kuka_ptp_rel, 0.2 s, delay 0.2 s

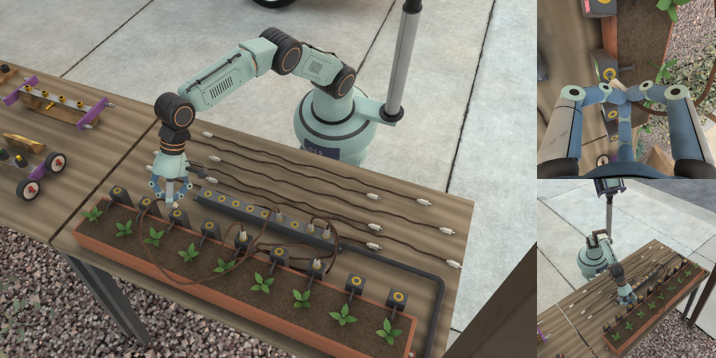R joints 21 31 52 14 62 5, 669 -200 1002, 43 -1 -90, 80 -46 38, 3, tips 0 -9 130, 9 2 133, -9 2 133. Torso joints 123. Base. Camera 1166 354 1908, -57 -30 -77, -42 90 -3

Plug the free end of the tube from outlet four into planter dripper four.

PTP_REL {A1 0.00, A2 0.04, A3 -0.06, A4 -0.01, A5 0.02, A6 0.01}
GRIP(0.3)
